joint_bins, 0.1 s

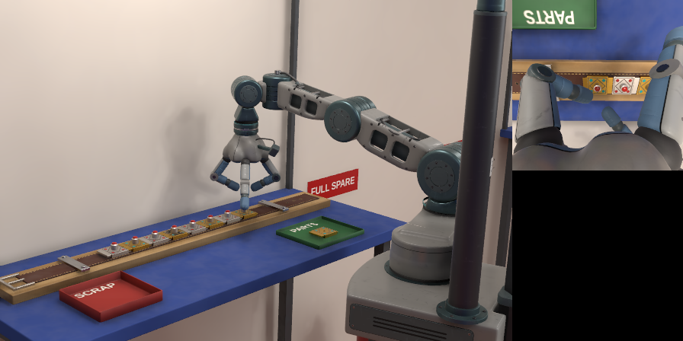R joints 88 -78 66 24 -47 90 9, 581 -206 75, -1 0 -100, 88 47 -1, 26, tips 0 -22 127, 124 0 138, 0 23 127, -124 0 138. Torso joints 555. Base. Camera -378 1567 703, 45 -85 -27, -88 -47 2

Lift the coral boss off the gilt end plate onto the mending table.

128 128 131 125 128 128 128 41 128 128 128 128 128 128 128 128 128 128 128 128 128 128 128 128
